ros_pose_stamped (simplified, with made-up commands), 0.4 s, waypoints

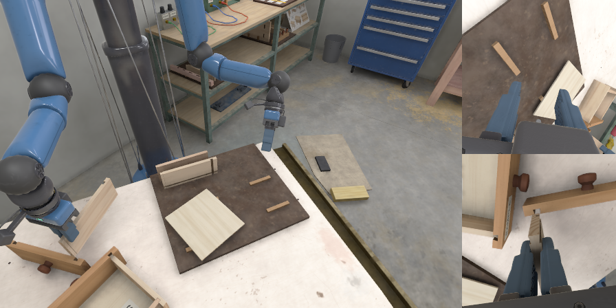R 572 -284 907, 0 0 -100, -62 -79 0, 11. L 481 333 886, 50 -41 -76, 58 -50 65, 43. Base. Camera 1039 -53 1511, -65 29 -70, 41 91 0
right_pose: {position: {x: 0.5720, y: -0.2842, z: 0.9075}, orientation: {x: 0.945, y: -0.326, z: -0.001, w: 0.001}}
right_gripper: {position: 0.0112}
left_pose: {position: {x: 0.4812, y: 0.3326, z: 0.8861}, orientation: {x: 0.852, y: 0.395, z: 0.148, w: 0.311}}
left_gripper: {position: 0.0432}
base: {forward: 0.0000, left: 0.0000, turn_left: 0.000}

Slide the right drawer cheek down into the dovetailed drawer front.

right_pose: {position: {x: 0.5725, y: -0.2864, z: 0.8535}, orientation: {x: 0.945, y: -0.326, z: -0.001, w: -0.003}}
right_gripper: {position: 0.0000}
left_pose: {position: {x: 0.4810, y: 0.3327, z: 0.8862}, orientation: {x: 0.852, y: 0.395, z: 0.148, w: 0.311}}
